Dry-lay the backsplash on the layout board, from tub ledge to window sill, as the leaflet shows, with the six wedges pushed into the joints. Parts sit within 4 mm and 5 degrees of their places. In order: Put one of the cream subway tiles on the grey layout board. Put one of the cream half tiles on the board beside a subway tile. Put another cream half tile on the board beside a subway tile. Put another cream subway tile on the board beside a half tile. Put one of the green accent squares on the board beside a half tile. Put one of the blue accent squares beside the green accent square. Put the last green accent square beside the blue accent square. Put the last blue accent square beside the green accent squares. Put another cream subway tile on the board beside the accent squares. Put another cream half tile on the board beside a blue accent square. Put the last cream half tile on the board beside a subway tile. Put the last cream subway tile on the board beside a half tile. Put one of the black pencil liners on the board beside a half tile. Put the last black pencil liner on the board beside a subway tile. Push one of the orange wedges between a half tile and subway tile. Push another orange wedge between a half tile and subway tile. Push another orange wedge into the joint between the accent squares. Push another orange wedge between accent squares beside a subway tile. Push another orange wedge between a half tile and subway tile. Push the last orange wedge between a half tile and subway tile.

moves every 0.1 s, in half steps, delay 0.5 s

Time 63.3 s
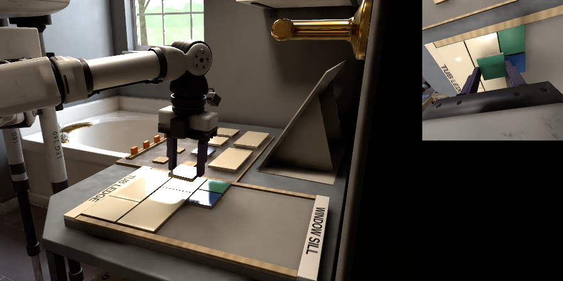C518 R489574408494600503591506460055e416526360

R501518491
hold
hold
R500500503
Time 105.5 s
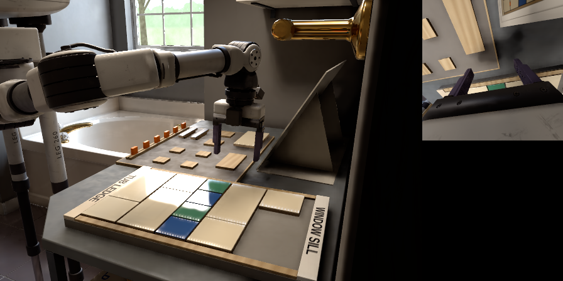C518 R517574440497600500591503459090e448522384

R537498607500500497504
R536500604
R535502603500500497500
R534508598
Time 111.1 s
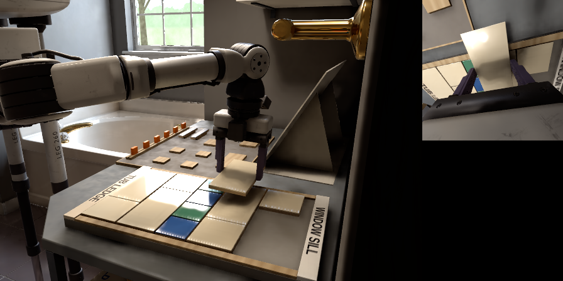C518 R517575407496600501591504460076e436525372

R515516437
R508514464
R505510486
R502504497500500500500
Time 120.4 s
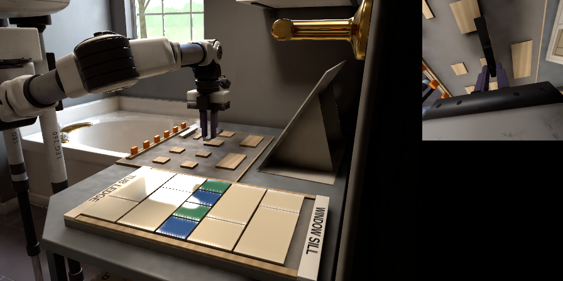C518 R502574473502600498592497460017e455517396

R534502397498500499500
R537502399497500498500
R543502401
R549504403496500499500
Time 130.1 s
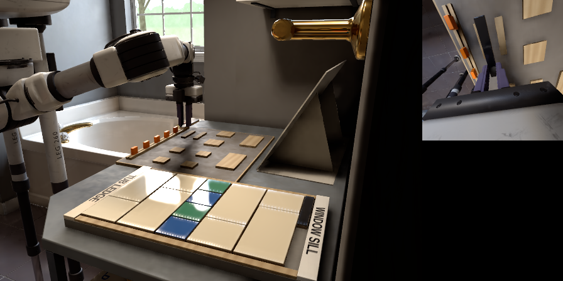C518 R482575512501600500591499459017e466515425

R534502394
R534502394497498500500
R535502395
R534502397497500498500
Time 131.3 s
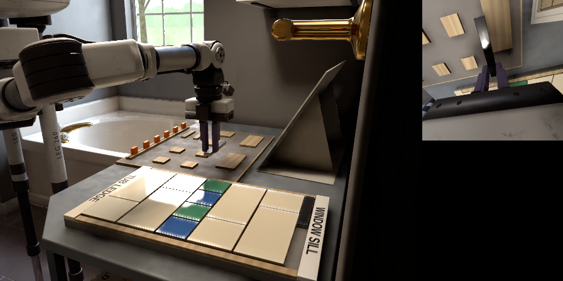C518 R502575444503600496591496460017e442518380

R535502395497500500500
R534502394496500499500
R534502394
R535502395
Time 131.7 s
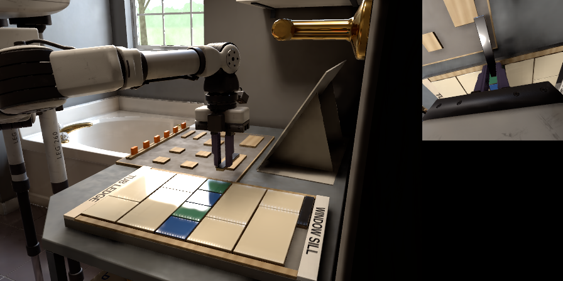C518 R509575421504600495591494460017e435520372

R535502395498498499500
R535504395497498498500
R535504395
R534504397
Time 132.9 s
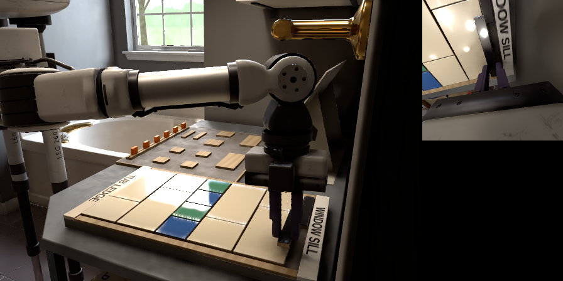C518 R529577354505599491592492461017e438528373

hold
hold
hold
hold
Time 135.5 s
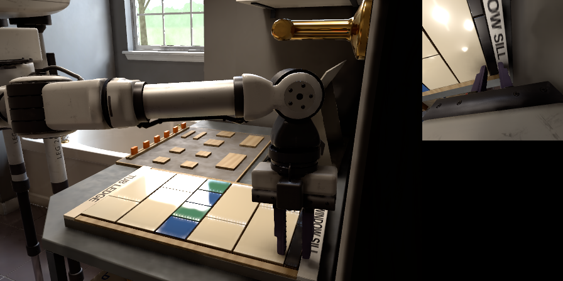C518 R531581352506599490592491461025e439530373

R431496594503500502500
R431496594
R431496594
R432496596503500502500
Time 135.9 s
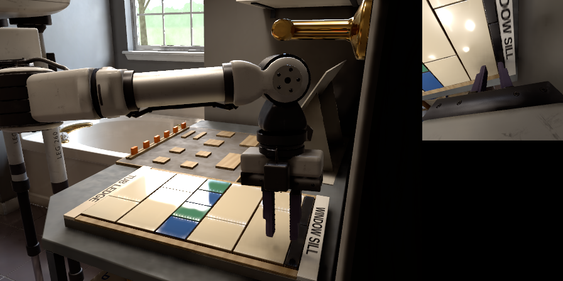C518 R526576360506599490592491461025e433527369

R432496596
R433496595503502502500
R431498594503502502500
R431498594505500503500
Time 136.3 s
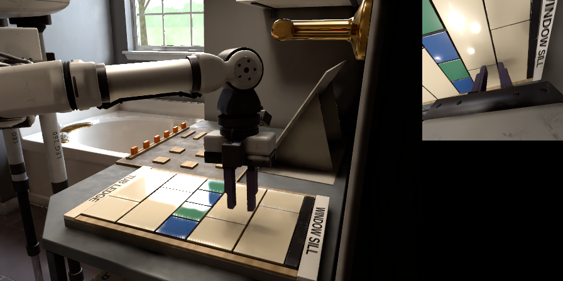C518 R512576379505600492592492461025e422524363

R433498595
R433498595503500502500
R433496595
R433498595503502502500
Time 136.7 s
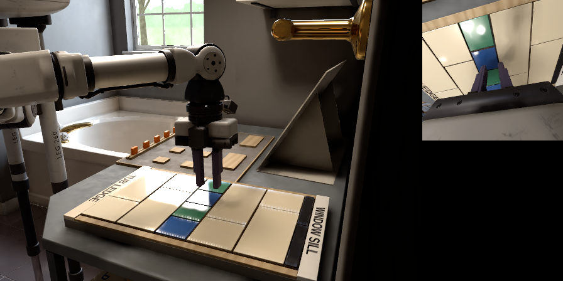C518 R498575400505600493592493461025e416521361

R433498595
R433498595503500502500
R433498595503500502500
R432498592503500502500e548490532
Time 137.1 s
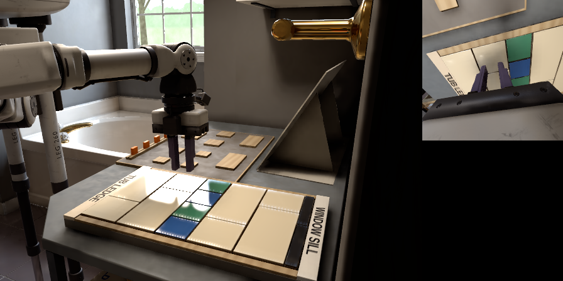C518 R484575420503600495592495460025e415518362

R434498593503500502500e565514533
R434498593e572512544
R438500588503500502500
R445504578503500502500
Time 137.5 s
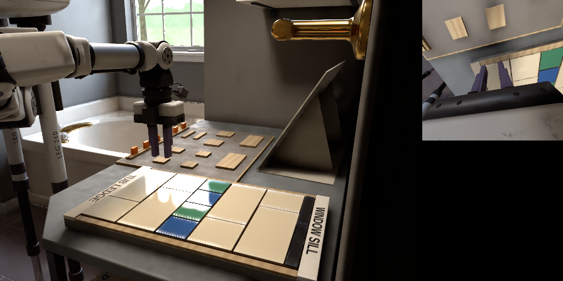C518 R470574440503600496591496460025e420514366

R461508555e549506542
R477512533e541532524
R490510515e525530510
R497504505
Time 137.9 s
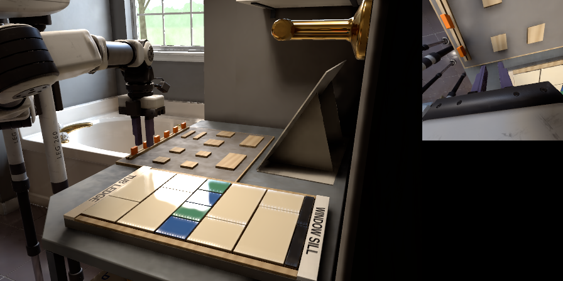C518 R456574460502600498591498459025e433514374

hold
hold
hold
hold
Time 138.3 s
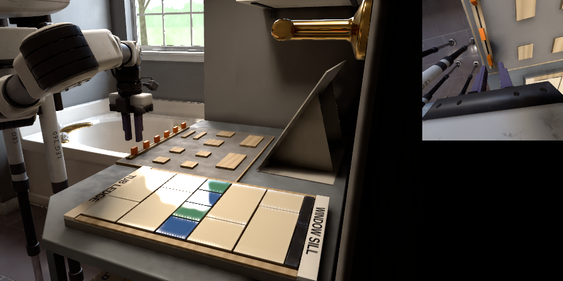C518 R448575473501600499591499459025e444514383

hold
R500512500
R499522502
R499528502
R500528500502500501489
R500522500
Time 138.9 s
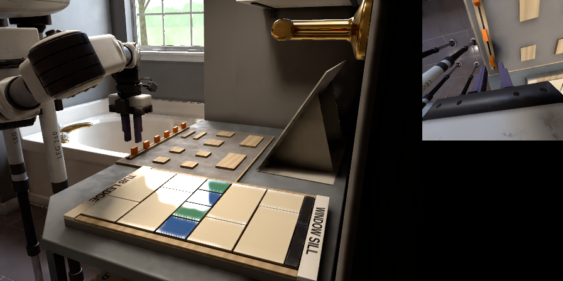C518 R447576473501600499591499459025e445516383

R500512500
hold
R500502500
R500500500498500499487
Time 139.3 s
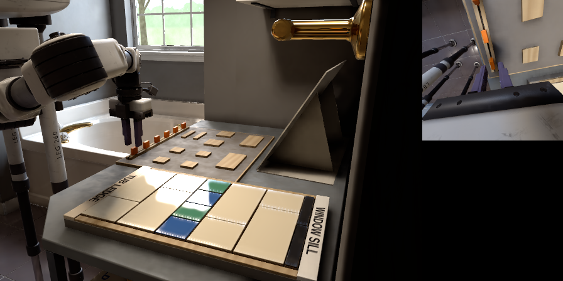C518 R447580474500600499591499459025e446517384

hold
R500500500500500500500
hold
hold
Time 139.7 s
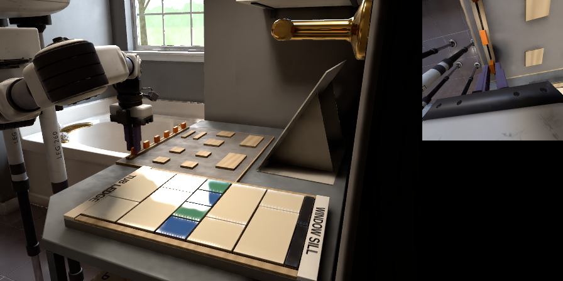C518 R447583473500600500591500459014e446519383

hold
R500486500
R502472497
R510456485
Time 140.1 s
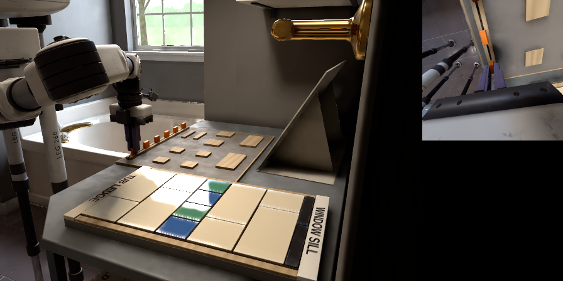C518 R447583474500600500591499459008e446518384

R520450468
R536462442
R547482423
R552496412
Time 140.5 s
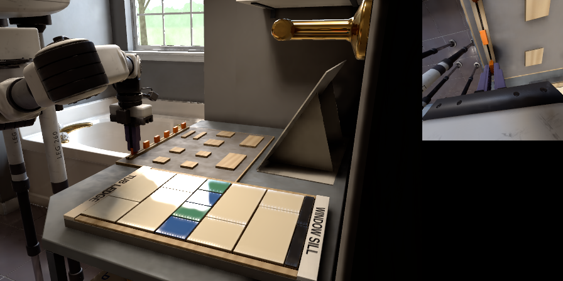C518 R447582474500600500591500459008e446518384

R554500410
R555500412
R555500412
R555500412e456526472
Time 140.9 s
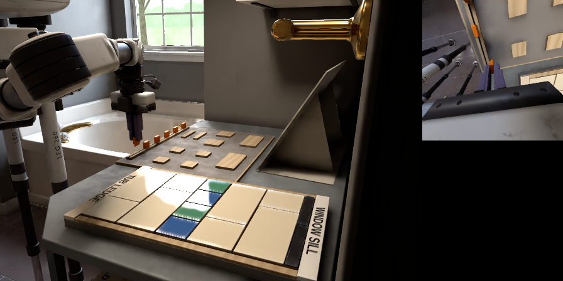C518 R451573467500600500591500459008e439517377

R554502413e463528476
R551508421498498499500
R544514431
R531520453
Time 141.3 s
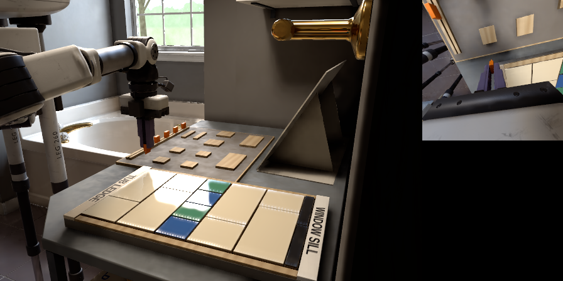C518 R462572447500600500591500459008e426524365

R515522476
R505514493
R501506498
hold
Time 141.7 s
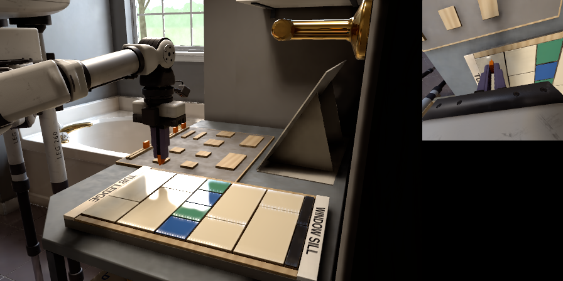C518 R474573429500600500592500460008e417530360

hold
hold
hold
hold
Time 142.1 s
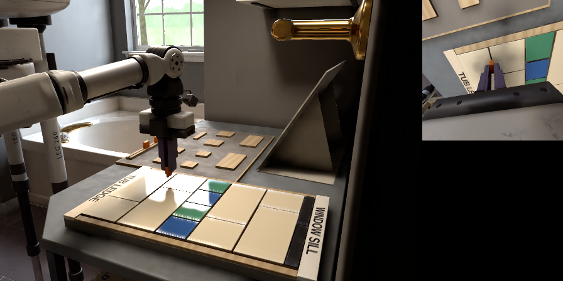C518 R478577422500600499592500460008e415532359

R500502500
R499506502
R499508502
R500510500
R500510500
R500510500
R500510500
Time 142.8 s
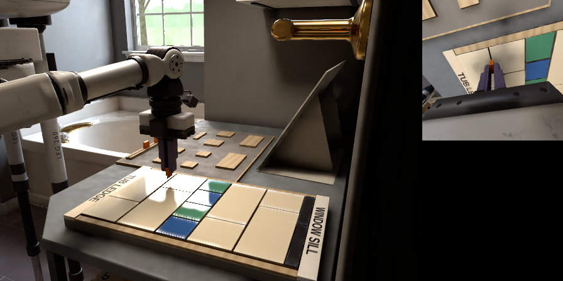C518 R478577422500600499592500460008e415532359

R500510500
R500506500
hold
hold
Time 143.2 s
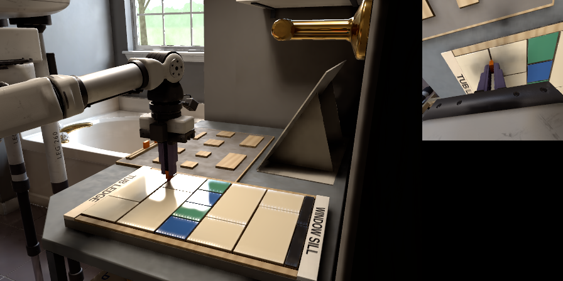C518 R478579422500600499592500460008e415533359

hold
R500502500499500502512
hold
R500500500
hold
R500498500
R500486500
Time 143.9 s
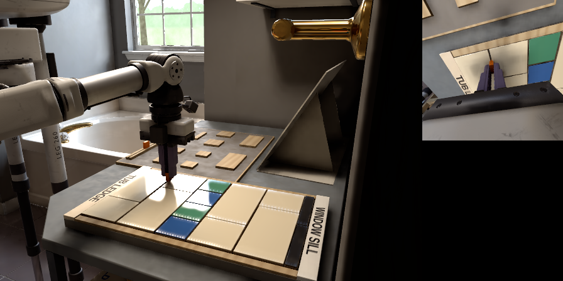C518 R478581422500600499592499460008e415534358

R498472506
R487468532
R475472563
R466482586
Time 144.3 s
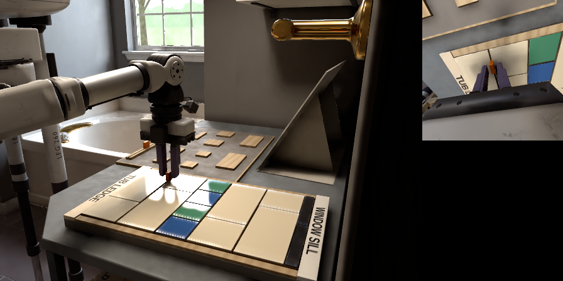C518 R478581422500600499592500460020e415534359

R462492598501502498503
R460500602
R460502602502500501500
R459500603e571480552
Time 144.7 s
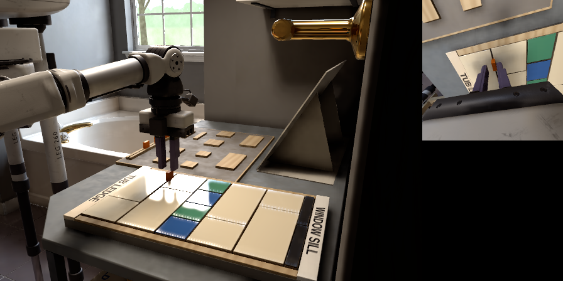C518 R477576425500600499592500460020e417531360

R459500603e574482562
R460500602
R460502602
R463504597
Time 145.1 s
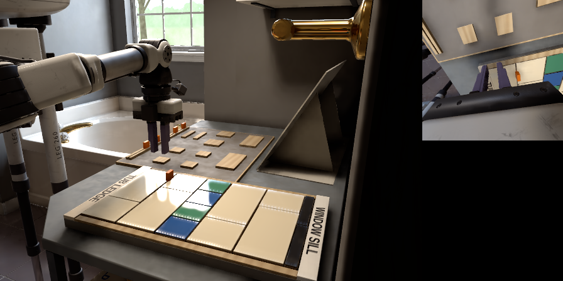C518 R469574445501600499591499459020e427525366

R467506585
R477508560500502500500
R486510537
R493508517
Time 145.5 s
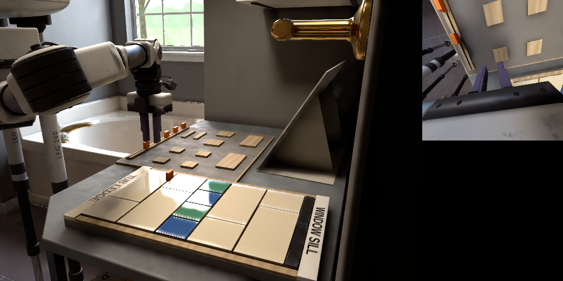C518 R461574467500600499592500460023e443520379

R498504506503500500500
R500502500
hold
hold
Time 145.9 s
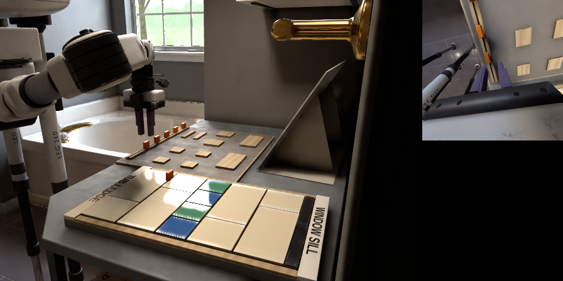C518 R454575485500600499591499459023e454515395

hold
hold
R500510500
R500522500
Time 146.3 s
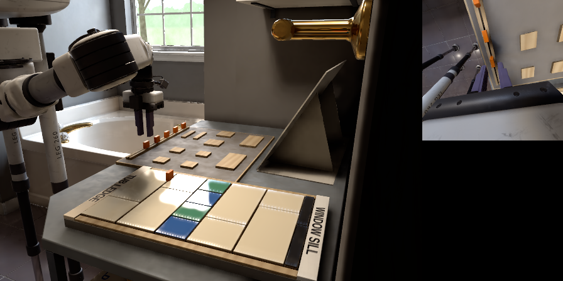C518 R453576487501600500591499459023e455515397

R500530500
R500528500500500500490
R500520500
R500512500
hold
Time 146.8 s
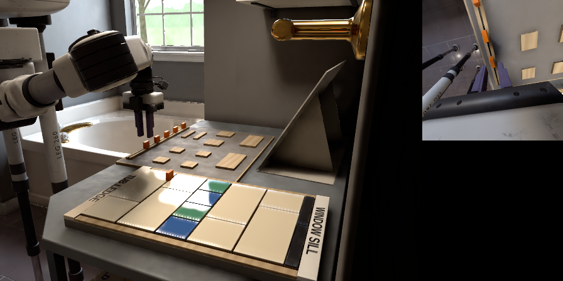C518 R453578487501600500591499459023e455516397

hold
hold
R500500500500500500486
hold
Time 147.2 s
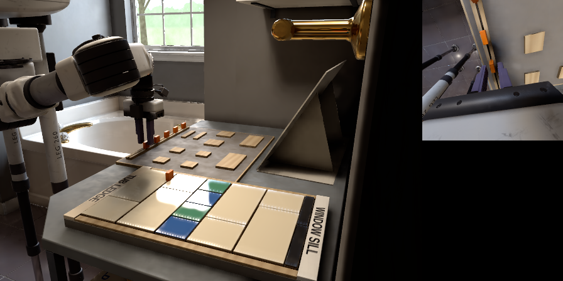C518 R453583487501600500591499459023e456518397

hold
hold
hold
R500486500
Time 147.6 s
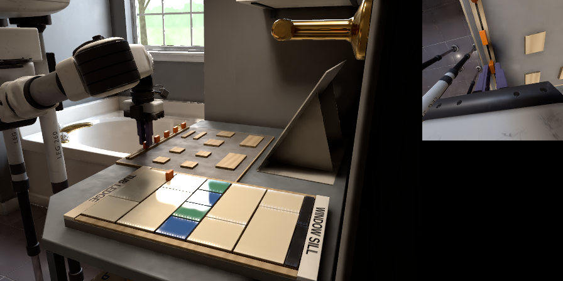C518 R453583487501600500591499459009e456518397

R500470497
R501450491
R503438478
R507450446e462498446
R507474414e446520420
R508492398e432528410
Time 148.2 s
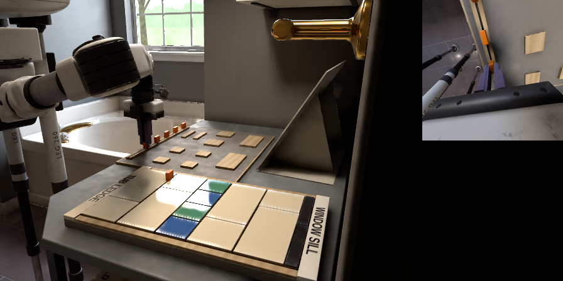C518 R453582487501600500591499459008e456518397

R511498395e423532411
R510500392
R510500392
R509500394497498500500
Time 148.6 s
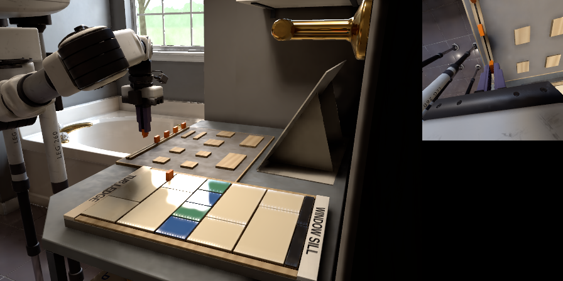C518 R454571482501600500591499459008e451515391

R511500395e401514442
R511500395e394498452
R511500395e396500460
R511500395e398490472
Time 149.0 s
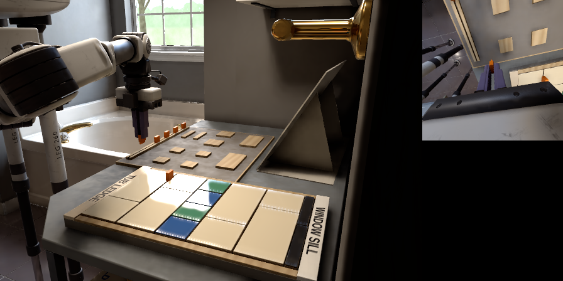C518 R456570459500600501591500459008e434522372

R511500395e405492479
R511500395e420504485
R511502395e423492492
R511502395e431488498
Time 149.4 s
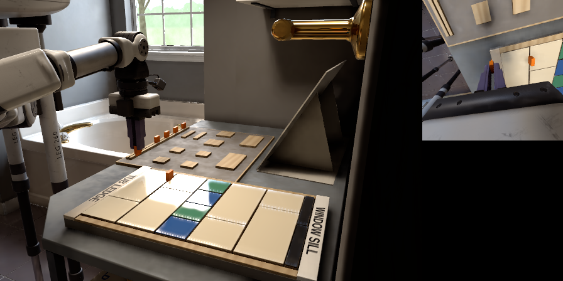C518 R457570436500600500592500460008e413526359

R510504396e445502498
R510516406500498500500
R508528423
R506530453
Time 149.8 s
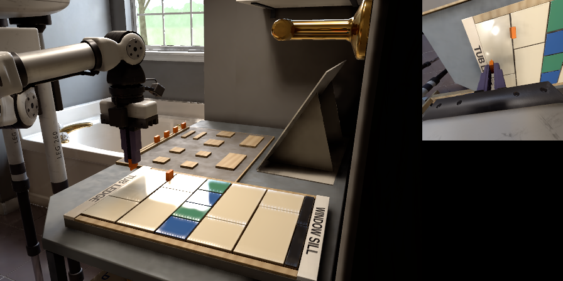C518 R459570414500600500592500460008e393526354

R504528481
R501518496
hold
hold
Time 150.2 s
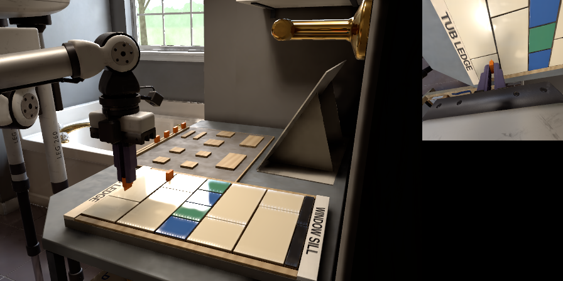C518 R461571392500600500592500460008e381527353

R502500501
hold
hold
hold
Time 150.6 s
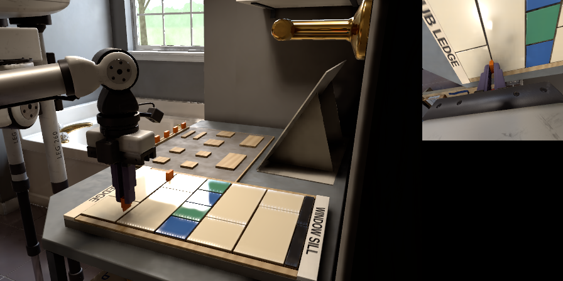C518 R462577385500600500592500461008e379531353

R500502500
R500506500
R500510500
R500510500
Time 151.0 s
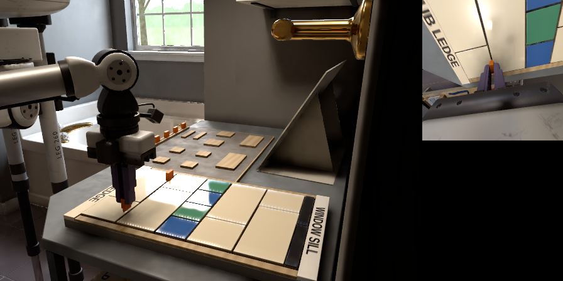C518 R462577385500600500592500461008e379531353

R500510500
R500510500
R500510500
R500508500
R500506500
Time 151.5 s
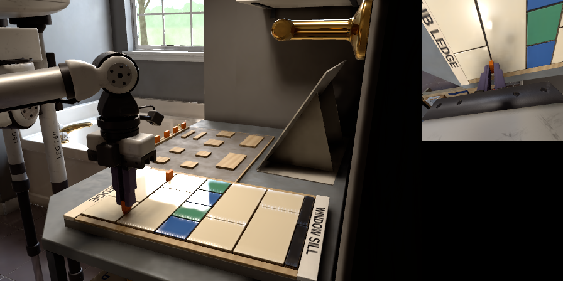C518 R462579385500600500592500461008e379531353

hold
hold
R500504500
R500502500500500500512
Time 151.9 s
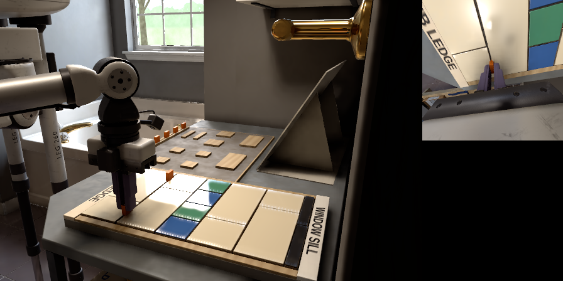C518 R462580385500600500592500460008e379532352

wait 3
R500496500
R500484500
R498472506
R497470535
